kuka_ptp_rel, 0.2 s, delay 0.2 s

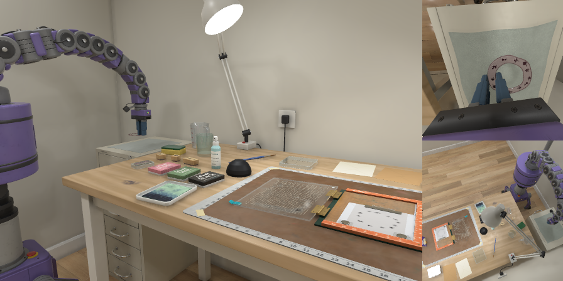R joints 15 26 -10 11 5 20 -10, 683 -23 55, -1 0 -100, -20 98 0, 18. Torso joints 105. Base. Camera -245 -1338 311, 73 65 -19, 66 -75 -2

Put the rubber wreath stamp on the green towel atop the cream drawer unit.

PTP_REL {A1 -0.20, A2 1.23, A3 0.26, A4 -1.02, A5 -1.47, A6 0.21, A7 0.25}
GRIP(0.0)
